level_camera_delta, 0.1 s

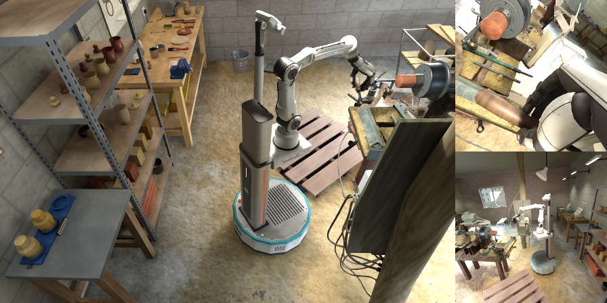R 741 979 1447, 1 100 2, 98 0 -21, 26, tips 21 37 177, 30 85 178, 6 85 178, -17 81 173, -39 83 155. Base. Camera 1387, -4 72 69, 100 5 0

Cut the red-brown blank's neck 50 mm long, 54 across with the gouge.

R501500500500500500485t500528492i499488496m501489495r501496499 B517503525
